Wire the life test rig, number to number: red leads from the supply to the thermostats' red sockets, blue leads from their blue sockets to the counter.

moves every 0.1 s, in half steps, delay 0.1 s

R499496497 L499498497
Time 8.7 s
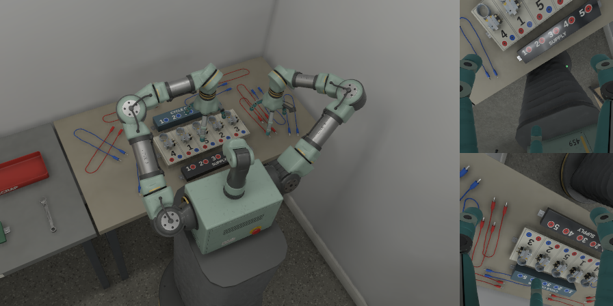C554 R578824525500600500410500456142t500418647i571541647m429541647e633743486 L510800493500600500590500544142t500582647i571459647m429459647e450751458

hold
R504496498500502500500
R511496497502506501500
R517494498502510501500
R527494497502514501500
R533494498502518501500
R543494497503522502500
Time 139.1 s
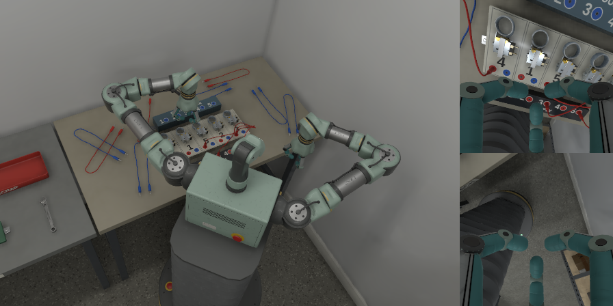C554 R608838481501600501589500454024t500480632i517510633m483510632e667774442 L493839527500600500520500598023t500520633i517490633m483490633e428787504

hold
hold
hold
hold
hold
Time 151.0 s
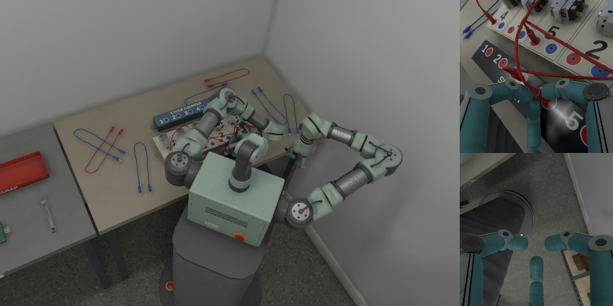C554 R610839482500600500589500454024t500480632i517510633m483510632e667774442 L542871514423564500501500600008t500515634i510494632m495492631e527799519

L506506501499500469500i493505495
L497504501498500467500
L495502501499500461500
L492502498500500456500
L492502498499500453500
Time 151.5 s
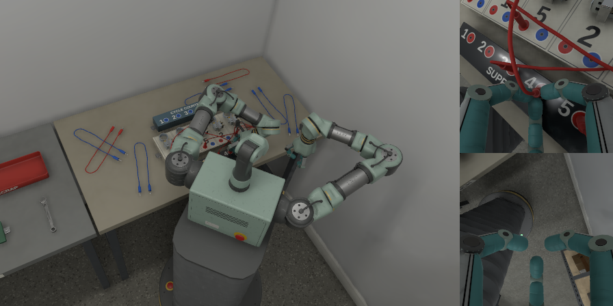C554 R610839482500600500589500454024t500480632i517510633m483510632e667774442 L544873514440580500501500600006t500514633i509492632m495495629e516800523

L491502495500500452500
L494502494498500451500
L494502494498500451500
L495500497498500451500
L493500501500500452500
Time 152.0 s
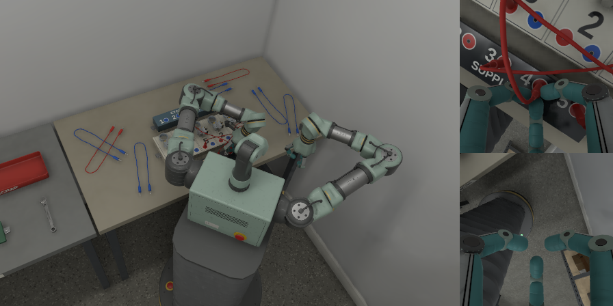C554 R610839482500600500589500454024t500480632i517510633m483510632e667774442 L544873514471596500501500600005t500514633i508491632m495497628e496805527

L492500502499500453500
L491500504498500462500i496509496m503501499
L491498504500498472500
L492498502500498484500
Lt500494496i499509497m503500499
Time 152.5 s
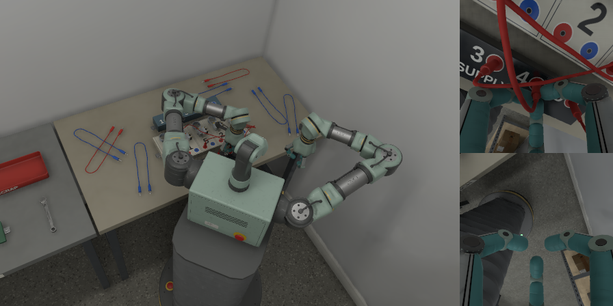C554 R610839482500600500589500454024t500480632i517510633m483510632e667774442 L544873514498600500501500600005t500513633i506490631m494497629e477812525

Li500509498m502500500
Lt500495497i499506498m501500500
Li500506499m500500501
Lt500496498m499500501
Lt500497498i500503499m499499501
Lt500499499i503502500m496498502
Lt500502499i506500501m493496502
Lt500503499i507500501m493496502
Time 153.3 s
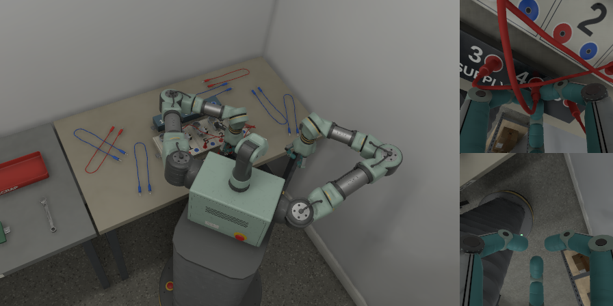C554 R610839482500600500589500454024t500480632i517510633m483510632e667774442 L544873515500600500500500600007t500513633i507489631m492495631e475813525

L496492500t500504499i507500501
L497478498t500502500i506502501
L498472499t500498499i500504499m502501499
Lt500490496i489508493m511506493
Lt500495500i496502500m504502500
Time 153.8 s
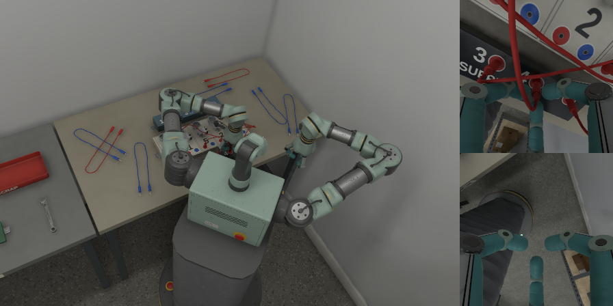C554 R610839482500600500589500454024t500480632i517510633m483510632e667774442 L544871515500600500500500600014t500515632i514492632m487493632e474811525

Lt500500501i500500501m500500501
Lt500495497i493504496m507504496
Lt500492495i490506493m510506493
L499502497i489506492m510506492
L499506497i491506493m509505494
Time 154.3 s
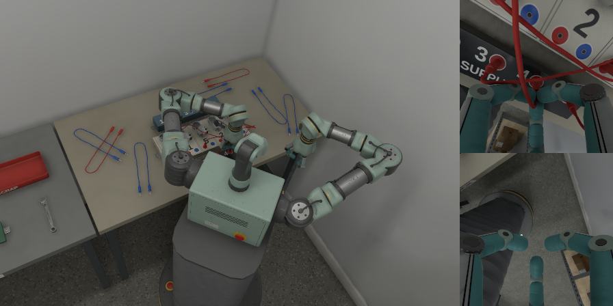C554 R610839482500600500589500454024t500480632i517510633m483510632e667774442 L544870515500600500500500600002t500510631i508495630m493496630e474811525

L499514497t500494497i492505495m507504495
L499520497t500495497i493504495m507504496
L498526499i493504496
L497530498t500495498m506503497
L497530498i493504496
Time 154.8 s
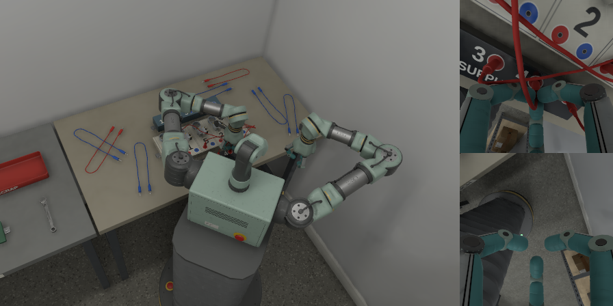C554 R610839482500600500589500454024t500480632i517510633m483510632e667774442 L544871515500600500500500600003t500510630i509495630m493496630e474812525

Lt500495498m506504496
Lm507504496
Lt500494498i491506495m508505495
Lt500493497i490507494m509506494
Li489507493m510506493
L497516498
L497508498t500499499i496503497m503503497
L497498498500500500500t500511502i508496501m491495501
L498494499t500520503i517491503m482490503
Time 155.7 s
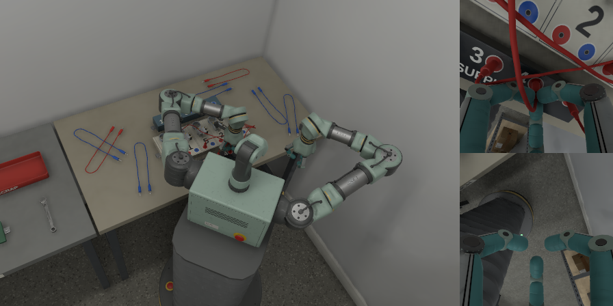C554 R610839482500600500589500454024t500480632i517510633m483510632e667774442 L544872515500600500500500600003t500510630i509494630m493495630e474812525

L498488499t500522504i519490504m480489504
L498476496t500513502i517490502m486492502
L499462495t500496500i500500501m503502500
L498444496i496502500m505503500
L495424497t500492499i491505500m504503500
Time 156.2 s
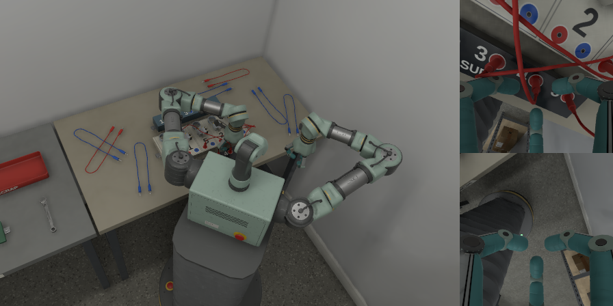C554 R610839482500600500589500454024t500480632i517510633m483510632e667774442 L544869515500600500500500600039t500527633i525485633m477487633e474811525

L484400496t500495500i495503500m504502500
L472380493t500499500i498501500m501501500e478430502
L456378489t500497498i494504496m508504496e464430495
L442392485t500499500i498501500m502501500
L440420484t500496498i492505496m508504496
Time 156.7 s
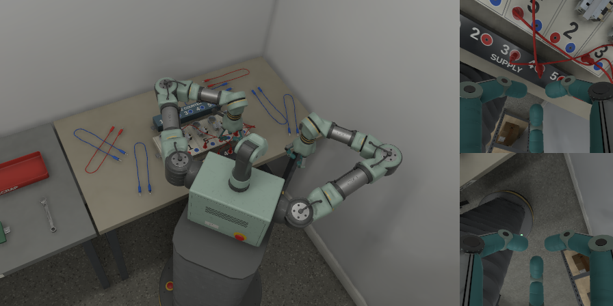C554 R610839482500600500589500454024t500480632i517510633m483510632e667774442 L539847514500600501500499600023t500520632i517490631m483490631e471798526

L446448485t500490494i486508491m514508491
L466474490t500500501i502499501m498499501
L482488495
Lt500506504
hold
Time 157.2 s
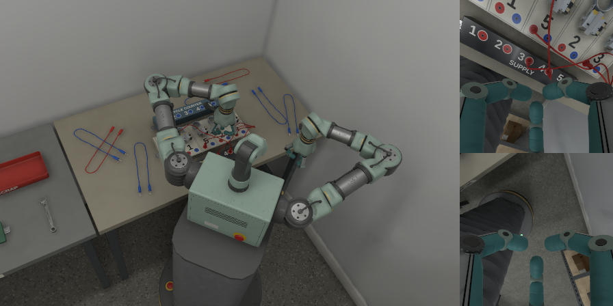C554 R610839482500600500589500454024t500480632i517510633m483510632e667774442 L531839512500600500500500600018t500518632i515492631m485492631e463792523

hold
hold
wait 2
L502498497
hold
hold
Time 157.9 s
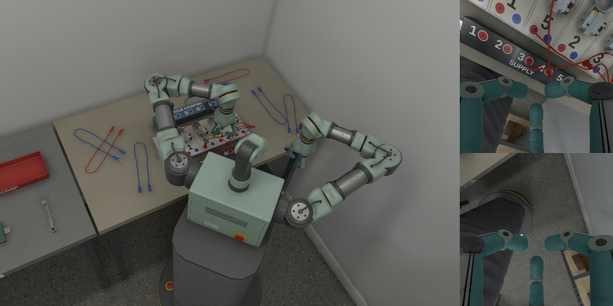C554 R610839482500600500589500454024t500480632i517510633m483510632e667774442 L531839512500600500500500600024t500520633i517490632m483490632e463791523

hold
B500500501
B499499511
B497498528
B496496545
B495495555
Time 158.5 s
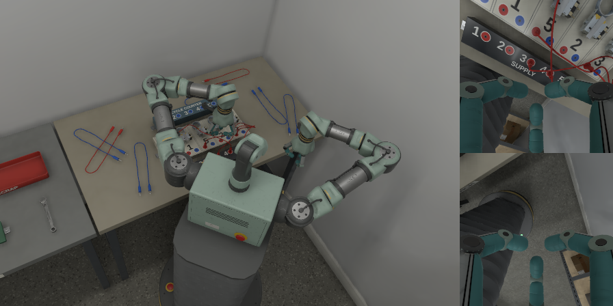C554 R608839484500600500590500457024t500480632i517510633m483510632e666774446 L528839511500600500497500600024t500520633i517490632m483490632e459791520

B494495556
B495496549
B497497533
B499499516
B501500514
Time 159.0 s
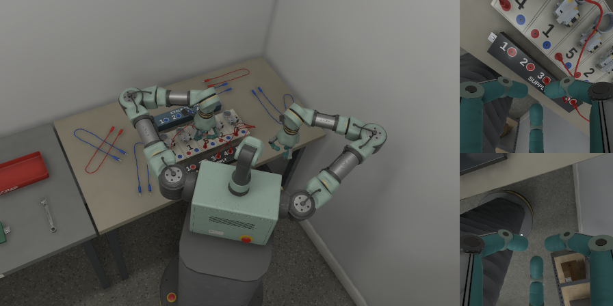C554 R594838492500600500596500473024t500480632i517510633m483510632e659774466 L510839504500600501479499598024t500520633i517490632m483490632e442791502

B503502529
B505503547
B505504556
B505504556
B504504547
